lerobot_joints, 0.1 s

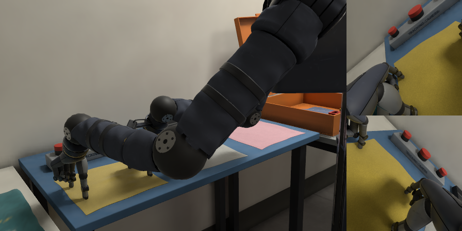R joints 17 2 -43 96 -22 -95 69, 493 -51 15, 0 0 -100, 86 -51 0, 51, tips 15 2 125, 15 92 127, 6 43 73, -10 40 65, -21 39 59. L joints 40 21 -47 72 45 -54 -6, 623 95 15, 0 0 -100, -79 61 0, 50, tips 15 -2 126, 15 -91 127, 6 -43 73, -10 -40 65, -21 -39 59. Torso joints 753. Base. Camera 163 877 441, 22 -94 -26, -98 -21 -6
{"right_j1.pos": 16.7, "right_j2.pos": 1.9, "right_j3.pos": -42.8, "right_j4.pos": 95.5, "right_j5.pos": -22.5, "right_j6.pos": -94.6, "right_j7.pos": 69.2, "right_grip.pos": 53, "right_thumb_x.pos": 14.9, "right_thumb_y.pos": 2.3, "right_thumb_z.pos": 124.8, "right_index_x.pos": 14.9, "right_index_y.pos": 92.4, "right_index_z.pos": 126.6, "right_middle_x.pos": 5.9, "right_middle_y.pos": 43.2, "right_middle_z.pos": 73.4, "right_ring_x.pos": -9.8, "right_ring_y.pos": 40.4, "right_ring_z.pos": 65.1, "right_little_x.pos": -21.5, "right_little_y.pos": 39.0, "right_little_z.pos": 58.7, "left_j1.pos": 40.0, "left_j2.pos": 20.7, "left_j3.pos": -46.9, "left_j4.pos": 72.0, "left_j5.pos": 44.8, "left_j6.pos": -53.7, "left_j7.pos": -6.4, "left_grip.pos": 52, "left_thumb_x.pos": 15.2, "left_thumb_y.pos": -1.9, "left_thumb_z.pos": 125.6, "left_index_x.pos": 15.2, "left_index_y.pos": -91.0, "left_index_z.pos": 126.7, "left_middle_x.pos": 6.4, "left_middle_y.pos": -43.5, "left_middle_z.pos": 73.4, "left_ring_x.pos": -9.7, "left_ring_y.pos": -40.1, "left_ring_z.pos": 65.1, "left_little_x.pos": -21.3, "left_little_y.pos": -39.0, "left_little_z.pos": 59.0, "t1.pos": 753.1, "forward.pos": 0.0, "left.pos": 0.0, "turn_left.pos": 0.0}

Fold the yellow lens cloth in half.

{"right_j1.pos": 16.7, "right_j2.pos": 1.8, "right_j3.pos": -42.9, "right_j4.pos": 95.1, "right_j5.pos": -22.5, "right_j6.pos": -94.5, "right_j7.pos": 69.3, "right_grip.pos": 0, "right_thumb_x.pos": 17.5, "right_thumb_y.pos": 47.3, "right_thumb_z.pos": 117.3, "right_index_x.pos": 18.4, "right_index_y.pos": 48.0, "right_index_z.pos": 119.6, "right_middle_x.pos": 5.9, "right_middle_y.pos": 43.2, "right_middle_z.pos": 70.9, "right_ring_x.pos": -9.8, "right_ring_y.pos": 39.9, "right_ring_z.pos": 62.7, "right_little_x.pos": -20.4, "right_little_y.pos": 39.0, "right_little_z.pos": 56.2, "left_j1.pos": 40.1, "left_j2.pos": 20.6, "left_j3.pos": -46.9, "left_j4.pos": 71.6, "left_j5.pos": 44.9, "left_j6.pos": -53.7, "left_j7.pos": -6.6, "left_grip.pos": 0, "left_thumb_x.pos": 18.2, "left_thumb_y.pos": -49.4, "left_thumb_z.pos": 117.1, "left_index_x.pos": 19.3, "left_index_y.pos": -44.1, "left_index_z.pos": 118.0, "left_middle_x.pos": 6.4, "left_middle_y.pos": -43.4, "left_middle_z.pos": 70.9, "left_ring_x.pos": -9.7, "left_ring_y.pos": -40.1, "left_ring_z.pos": 62.2, "left_little_x.pos": -20.7, "left_little_y.pos": -39.0, "left_little_z.pos": 56.5, "t1.pos": 752.7, "forward.pos": 0.0, "left.pos": 0.0, "turn_left.pos": 0.0}
